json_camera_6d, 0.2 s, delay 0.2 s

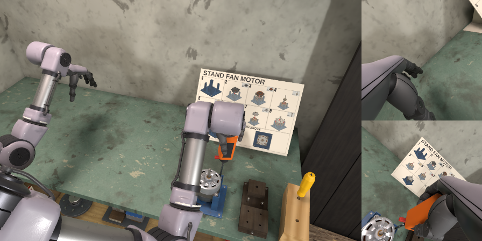R 131 72 800, 5 75 66, 26 -64 72, 36, tips 7 19 124, 22 67 125, 5 72 125, -13 74 121, -32 67 110. L -384 -116 1021, -2 77 64, -44 57 -69, 96, tips 15 12 123, 26 -105 124, 5 -106 125, -16 -106 122, -40 -102 103. Base. Camera 810, 2 -77 -64
{"right": {"position": [0.131, 0.072, 0.800], "rotation": [-0.964, -0.136, 0.230, 0.262, -0.645, 0.718], "gripper": 0.036, "thumb": [0.007, 0.019, 0.124], "index": [0.022, 0.067, 0.125], "middle": [0.005, 0.072, 0.125], "ring": [-0.013, 0.074, 0.121], "little": [-0.032, 0.067, 0.110]}, "left": {"position": [-0.384, -0.116, 1.021], "rotation": [0.900, 0.293, -0.324, -0.436, 0.572, -0.694], "gripper": 0.096, "thumb": [0.015, 0.012, 0.123], "index": [0.026, -0.105, 0.124], "middle": [0.005, -0.106, 0.125], "ring": [-0.016, -0.106, 0.122], "little": [-0.040, -0.102, 0.103]}, "base": [0.000, 0.000, 0.000]}

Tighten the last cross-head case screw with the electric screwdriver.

{"right": {"position": [0.131, 0.072, 0.799], "rotation": [-0.986, -0.077, 0.150, 0.164, -0.658, 0.735], "gripper": 0.021, "thumb": [0.027, 0.060, 0.110], "index": [0.021, 0.055, 0.122], "middle": [0.004, 0.061, 0.122], "ring": [-0.011, 0.064, 0.119], "little": [-0.033, 0.066, 0.110]}, "left": {"position": [-0.385, -0.116, 1.021], "rotation": [0.900, 0.293, -0.324, -0.436, 0.572, -0.694], "gripper": 0.096, "thumb": [0.015, 0.012, 0.123], "index": [0.026, -0.105, 0.124], "middle": [0.005, -0.106, 0.125], "ring": [-0.016, -0.106, 0.122], "little": [-0.040, -0.102, 0.103]}, "base": [0.000, 0.000, 0.000]}
